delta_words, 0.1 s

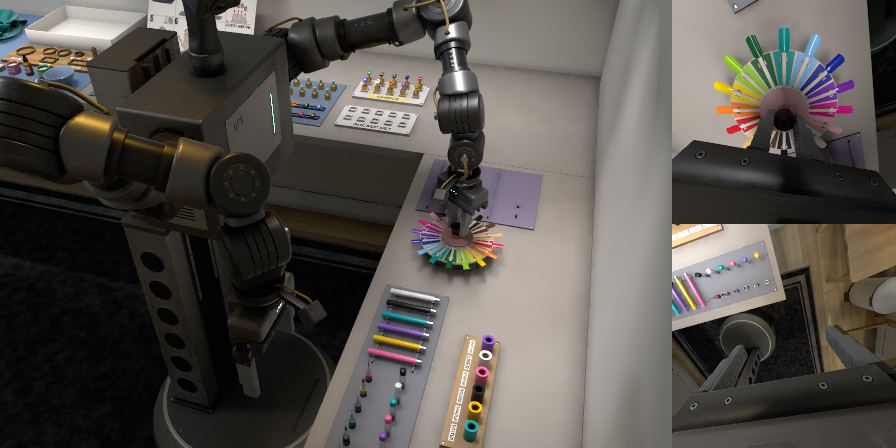R -119 738 612, 0 100 0, -34 0 -94, 110. L 241 945 1140, 0 100 0, -58 0 81, 27. Base. Camera 1023, -2 63 77, 100 3 0

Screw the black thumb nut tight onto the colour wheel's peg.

R right 0 L left 1 near 1 cw 22 close 5 B500500500
